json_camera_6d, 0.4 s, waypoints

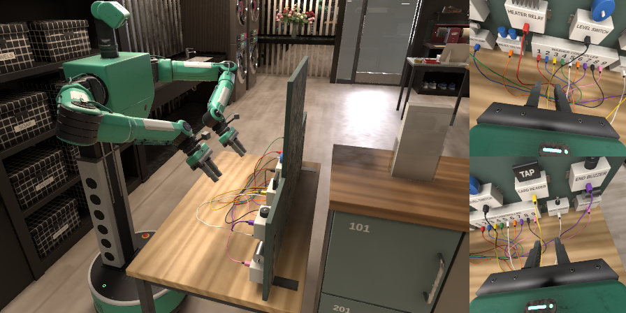R -67 72 1152, 63 75 17, -29 44 -85, 28. L 36 -20 1432, 66 74 15, -30 43 -85, 28. Base. Camera 1649, -1 -89 -45
{"right": {"position": [-0.067, 0.072, 1.152], "rotation": [0.718, -0.488, -0.496, -0.290, 0.438, -0.851], "gripper": 0.028}, "left": {"position": [0.036, -0.020, 1.432], "rotation": [0.693, -0.515, -0.505, -0.299, 0.432, -0.851], "gripper": 0.028}, "base": [0.000, 0.000, 0.000]}

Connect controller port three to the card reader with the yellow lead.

{"right": {"position": [-0.069, 0.072, 1.152], "rotation": [0.721, -0.486, -0.494, -0.290, 0.436, -0.852], "gripper": 0.028}, "left": {"position": [0.035, -0.021, 1.433], "rotation": [0.694, -0.513, -0.505, -0.298, 0.434, -0.850], "gripper": 0.028}, "base": [0.000, 0.000, 0.000]}
